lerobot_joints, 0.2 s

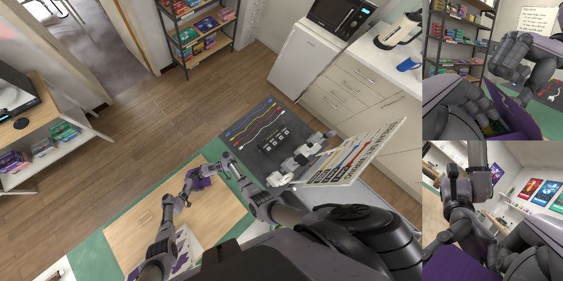R joints 2 -6 58 70 -72 -116, 313 10 84, 6 54 -84, 9 83 55, 9, tips 15 17 108, 22 42 64, 5 40 64, -11 38 59, -27 36 54. L joints -1 0 41 104 -53 -83, 284 20 46, -4 -81 -59, -95 22 -23, 67, tips 15 2 125, 23 -80 125, 5 -81 125, -17 -117 115, -34 -76 109. Torso joints 760. Base. Camera 210 -19 1026, 31 -12 -94, -36 -93 0
{"right_j1.pos": 2.0, "right_j2.pos": -5.9, "right_j3.pos": 58.4, "right_j4.pos": 70.0, "right_j5.pos": -72.1, "right_j6.pos": -115.7, "right_grip.pos": 9, "right_thumb_x.pos": 15.4, "right_thumb_y.pos": 17.2, "right_thumb_z.pos": 108.1, "right_index_x.pos": 21.7, "right_index_y.pos": 42.0, "right_index_z.pos": 63.7, "right_middle_x.pos": 5.0, "right_middle_y.pos": 40.2, "right_middle_z.pos": 63.7, "right_ring_x.pos": -11.3, "right_ring_y.pos": 37.8, "right_ring_z.pos": 58.5, "right_little_x.pos": -26.9, "right_little_y.pos": 36.4, "right_little_z.pos": 54.2, "left_j1.pos": -0.7, "left_j2.pos": 0.0, "left_j3.pos": 41.4, "left_j4.pos": 103.8, "left_j5.pos": -53.2, "left_j6.pos": -82.8, "left_grip.pos": 70, "left_thumb_x.pos": 15.0, "left_thumb_y.pos": 1.8, "left_thumb_z.pos": 125.0, "left_index_x.pos": 23.5, "left_index_y.pos": -79.7, "left_index_z.pos": 124.9, "left_middle_x.pos": 5.0, "left_middle_y.pos": -80.5, "left_middle_z.pos": 125.0, "left_ring_x.pos": -17.2, "left_ring_y.pos": -116.7, "left_ring_z.pos": 115.3, "left_little_x.pos": -34.2, "left_little_y.pos": -76.2, "left_little_z.pos": 109.3, "t1.pos": 760.4, "forward.pos": 0.0, "left.pos": 0.0, "turn_left.pos": 0.0}

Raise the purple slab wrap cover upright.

{"right_j1.pos": 2.2, "right_j2.pos": -6.1, "right_j3.pos": 57.8, "right_j4.pos": 70.0, "right_j5.pos": -71.8, "right_j6.pos": -116.0, "right_grip.pos": 8, "right_thumb_x.pos": 14.9, "right_thumb_y.pos": 17.8, "right_thumb_z.pos": 107.9, "right_index_x.pos": 21.3, "right_index_y.pos": 41.6, "right_index_z.pos": 63.9, "right_middle_x.pos": 5.0, "right_middle_y.pos": 39.9, "right_middle_z.pos": 63.9, "right_ring_x.pos": -10.8, "right_ring_y.pos": 37.2, "right_ring_z.pos": 59.0, "right_little_x.pos": -27.1, "right_little_y.pos": 35.9, "right_little_z.pos": 54.5, "left_j1.pos": -0.6, "left_j2.pos": 0.0, "left_j3.pos": 41.0, "left_j4.pos": 103.7, "left_j5.pos": -53.4, "left_j6.pos": -82.5, "left_grip.pos": 68, "left_thumb_x.pos": 15.2, "left_thumb_y.pos": 0.2, "left_thumb_z.pos": 124.7, "left_index_x.pos": 23.3, "left_index_y.pos": -79.8, "left_index_z.pos": 124.9, "left_middle_x.pos": 5.0, "left_middle_y.pos": -80.2, "left_middle_z.pos": 124.8, "left_ring_x.pos": -17.2, "left_ring_y.pos": -117.7, "left_ring_z.pos": 115.3, "left_little_x.pos": -34.0, "left_little_y.pos": -76.0, "left_little_z.pos": 109.4, "t1.pos": 760.3, "forward.pos": 0.0, "left.pos": 0.2, "turn_left.pos": 0.0}
